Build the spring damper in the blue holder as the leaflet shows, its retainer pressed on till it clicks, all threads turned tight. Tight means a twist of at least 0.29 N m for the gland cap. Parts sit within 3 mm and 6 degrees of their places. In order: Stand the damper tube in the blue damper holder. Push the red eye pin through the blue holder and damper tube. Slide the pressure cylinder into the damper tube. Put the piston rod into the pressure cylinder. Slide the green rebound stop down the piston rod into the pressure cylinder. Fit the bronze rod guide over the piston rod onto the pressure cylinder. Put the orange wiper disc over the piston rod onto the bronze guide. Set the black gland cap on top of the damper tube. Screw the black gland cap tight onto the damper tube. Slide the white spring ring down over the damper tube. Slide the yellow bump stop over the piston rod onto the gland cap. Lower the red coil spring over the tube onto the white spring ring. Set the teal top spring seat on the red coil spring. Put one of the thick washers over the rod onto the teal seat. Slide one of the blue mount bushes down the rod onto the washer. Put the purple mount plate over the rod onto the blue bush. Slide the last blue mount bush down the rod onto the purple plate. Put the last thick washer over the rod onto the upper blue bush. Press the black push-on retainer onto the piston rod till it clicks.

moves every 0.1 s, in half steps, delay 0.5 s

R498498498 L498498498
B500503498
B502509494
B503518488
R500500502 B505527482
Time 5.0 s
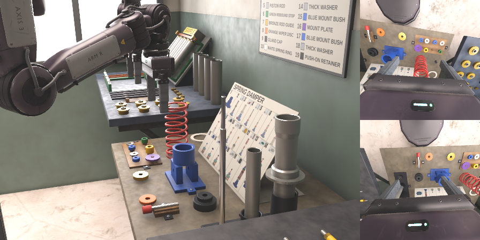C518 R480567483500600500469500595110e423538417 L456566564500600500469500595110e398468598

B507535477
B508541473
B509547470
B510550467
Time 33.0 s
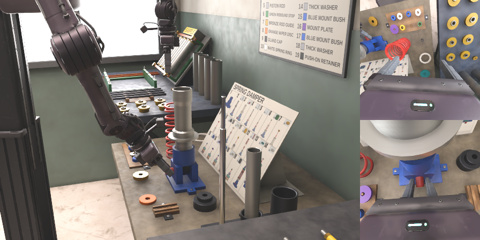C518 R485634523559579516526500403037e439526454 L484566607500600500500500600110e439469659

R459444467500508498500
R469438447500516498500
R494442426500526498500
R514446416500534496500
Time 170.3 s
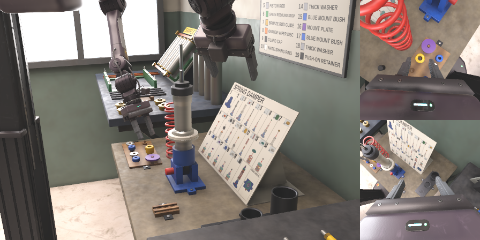C518 R525543458529581552587500451083e434459409 L463625581536587465429500429047e427504651

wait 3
L504512496
L508526490
L508538488
L508542490
L504536492
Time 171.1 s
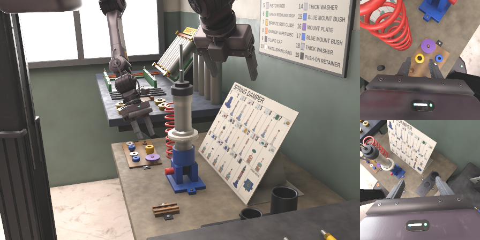C518 R525543458529581552587500451083e434459409 L463625580536587465429500429047e427504650

L502526496
L500514500
hold
hold
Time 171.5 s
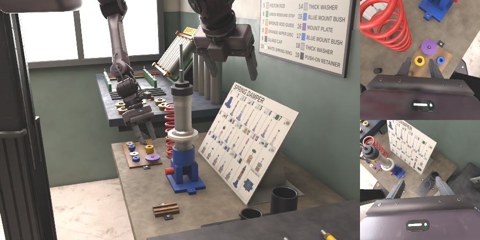C518 R525543458529581552587500451083e434459409 L465632578535587465429500429047e428510645

L498498502500500500472
hold
hold
hold
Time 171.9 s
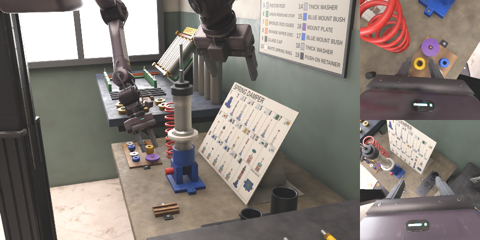C518 R525543458529581552587500451083e434459409 L465637577536586464429500429047e429513642

hold
hold
hold
hold
L498478500
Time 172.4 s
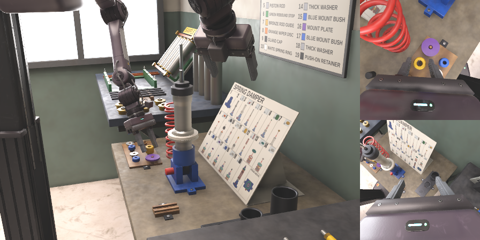C518 R526543458529581552587500451083e434459409 L465637577535587465429500429032e429513642

L498454500
L502432496500504500500
L506418490500508500500
L513410478500510500500
L517406468498512500500
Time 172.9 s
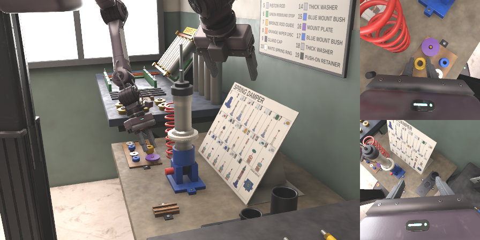C518 R526543458529581552587500451083e434459409 L465635577535587465429500429031e429512644

L519402464498512500500
L519402464500512500500
L521402464500512500500
L519404464500512500500
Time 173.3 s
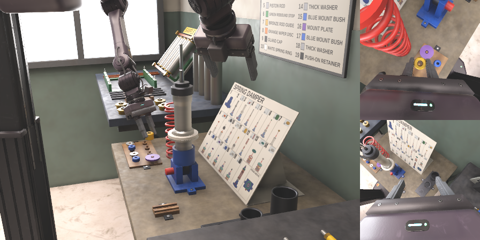C518 R525543459529581552587500451083e434459409 L467617575534587463426500433031e429502651

L519404466500512500500
L519402464500512500500
L519402466500512502500e534474497
Re508494504 L519404466500512502500e542474491
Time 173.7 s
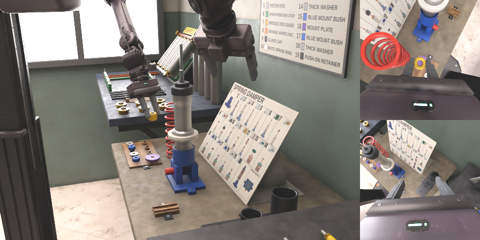C518 R526543458529581552587500451083e434459409 L472595567530586460420500440031e430493656

L521404464500512500500
L521402464500512500500
L519402464500512500500
L519402464500512500500
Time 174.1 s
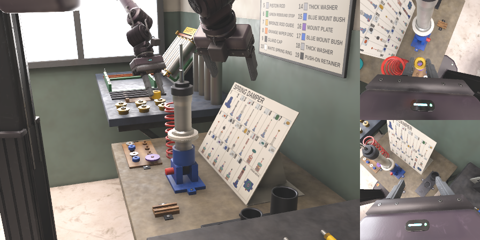C518 R525543458529581552587500451083e434460409 L476574559526587457415500448031e434487657

L519402464500512502500
L521404460500512502500
L527414451500512500500
L533428441500514500500e567470444
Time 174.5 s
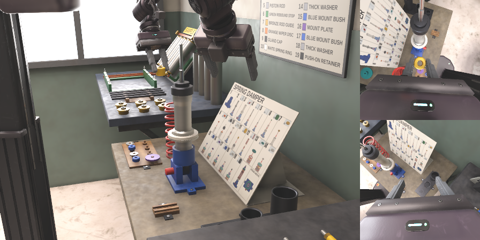C518 R526543458529581552587500451083e434459410 L481552551523586455410501456031e444481654

L538456431500514500500e566478434
L540482429500512500500e558490431
L531500443498508500500
L521508462498506498500
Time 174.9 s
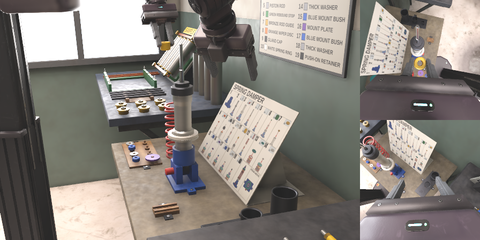C518 R525543458529581552587500451083e434459409 L486531542518587454407500464031e457475646

L508506484
hold
hold
hold
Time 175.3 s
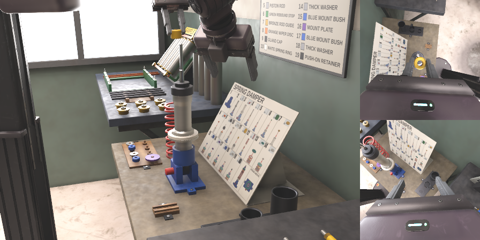C518 R526544458529581552587500451083e434459409 L495526527513587452404499473031e469472632

hold
hold
L500510502500500502500
L500526502
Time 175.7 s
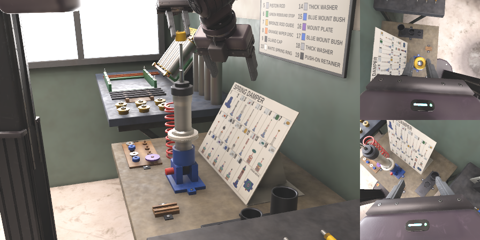C518 R525543459529581552587500451083e434459409 L496527525513587452403500474031e470473630

L498544502
L496556504
L496568504
L498574502
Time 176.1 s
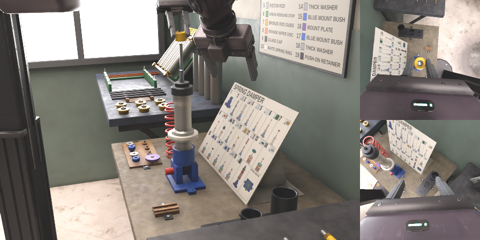C518 R526543458529580552587500451083e434459409 L497528524513587452403500474031e470473629

L498570502
L498560502
L496548504
L496538504
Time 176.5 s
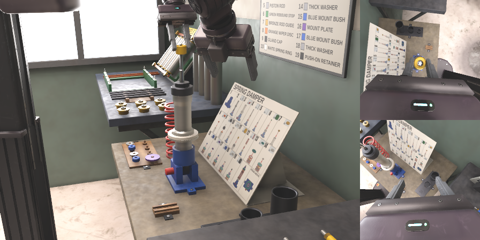C518 R525543458529581552587500451083e434459409 L497541524512587452403499474031e469479630

L498520502
hold
hold
L498498502500500500516
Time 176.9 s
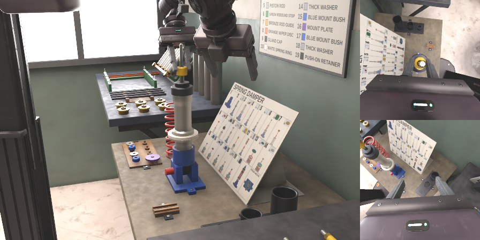C518 R526543458529580552587500451083e434459409 L496555524512587452403499475031e467486629

hold
hold
hold
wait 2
L496496506
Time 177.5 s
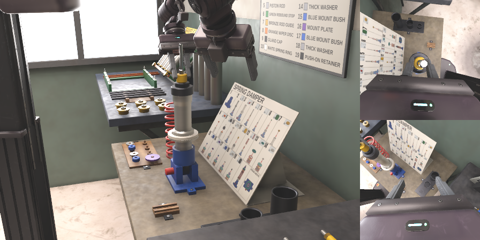C518 R525543458529580552587500451083e434459409 L496557524512587452403500474031e466487629

L494486520
L489472538
L483462562
L480466582498502498540
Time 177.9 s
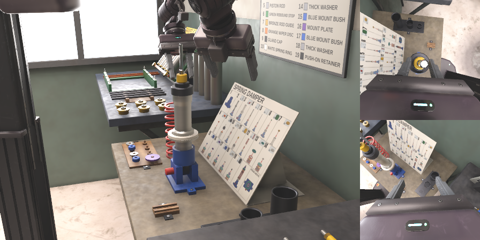C518 R525543458529580552587500451083e434459409 L497557524512587452403499474047e466487629

L482492594496508498540
L488522596494510500540
L492542594494512500540
L494550592494512500540
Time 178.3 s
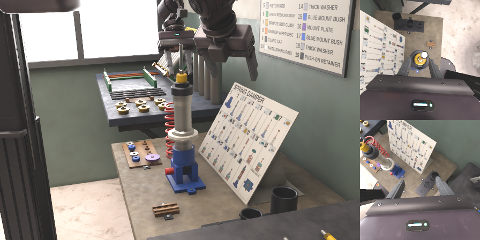C518 R526543458529580552587500451083e434459409 L495553530513587452403500474047e462484636

L494552590494512500529
L492552590494512498500
L492554588494512498500
L492560584494512500500
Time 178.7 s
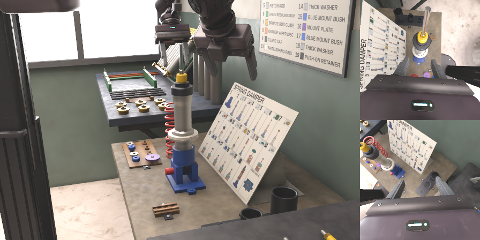C518 R525543459529580552587500451083e434459409 L492554550511585448402500480073e447481652

L494568568492512500500e500508498
L495572548494512500500
L497560522496508500500
L496544502498506500500
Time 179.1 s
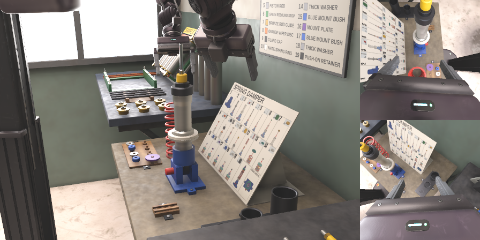C518 R526543458529581552587500451083e434459409 L491566570506582444401500489110e436480658

L496522498
L498504500
hold
hold
